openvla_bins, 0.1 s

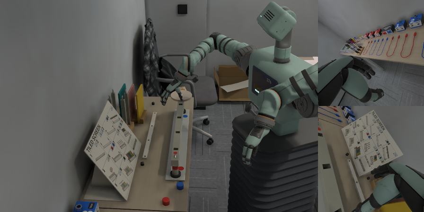R 69 -25 1904, 4 87 49, -92 23 -33, 81, tips 13 -11 103, 18 89 104, 3 90 106. L 299 172 1233, 3 87 49, 59 -41 69, 35, tips 13 -16 104, 18 -63 105, 4 -63 105. Base. Camera 1146, -4 -87 -49

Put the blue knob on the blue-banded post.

122 124 119 128 130 129 235 128 133 128 128 123 128 128 123 127 128 128 128 128 128 128 110 128 128 128 128 128 128 128 128 128 128 128 128
